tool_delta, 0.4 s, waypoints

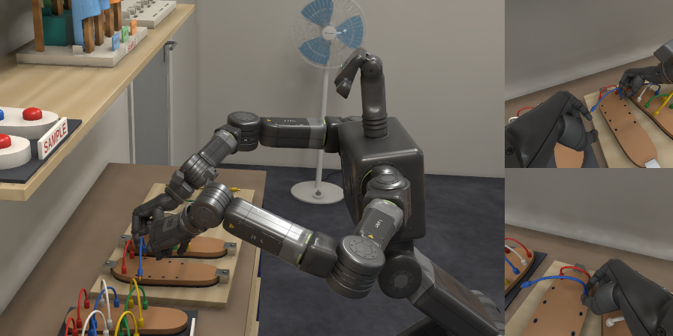R -239 838 1576, -7 88 -46, -99 1 17, 0, tips 15 36 124, 16 58 126, 6 45 63, -10 43 56, -22 42 51. L -155 761 1415, 4 88 47, 100 0 -10, 9, tips 15 -29 124, 15 -64 125, 6 -43 74, -10 -40 66, -22 -39 59. Base. Camera 911, 1 37 93, 100 -3 0

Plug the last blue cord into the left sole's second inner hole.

R500500501500501500499t501509497i501491497m500500500r500500500l500500500 L500500500t500500500i500500500m500500499r500500500l500500500 B500500500
